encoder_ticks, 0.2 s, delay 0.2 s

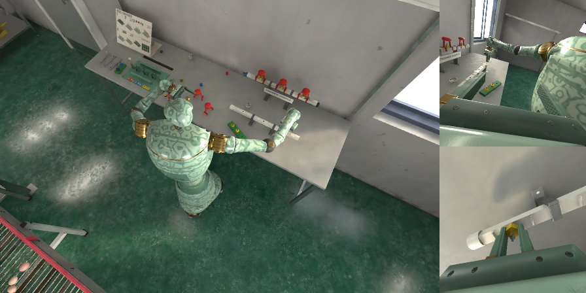R joints 41 71 -23 60 -148 114 150, 406 -664 943, 0 -1 -100, 49 87 -1, 22. L joints 49 40 -37 112 -68 77 -76, 380 54 1160, -30 -95 -7, -95 30 5, 110. Torso joints 344. Base. Camera -506 -406 2437, 41 12 -91, 23 -97 -2
2520,2854,1783,2730,362,3347,3759,22,2608,2508,1632,3325,1269,2919,1179,110,344,0,0,2048

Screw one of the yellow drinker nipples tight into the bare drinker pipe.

2516,2854,1786,2730,364,3345,3764,35,2608,2508,1632,3325,1269,2919,1179,110,344,0,0,2048
